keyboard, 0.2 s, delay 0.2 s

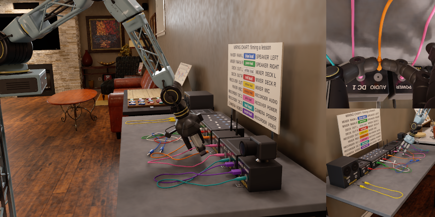R 143 426 1171, 42 90 11, -15 -5 99, 4, tips 0 -16 159, 30 95 176, 0 11 161, -30 95 176. Camera 469, -1 20 98, 100 3 0

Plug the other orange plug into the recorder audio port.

> x4 thumb 0 -6 5 index 0 -5 2 middle 0 9 8 ring 0 -5 2
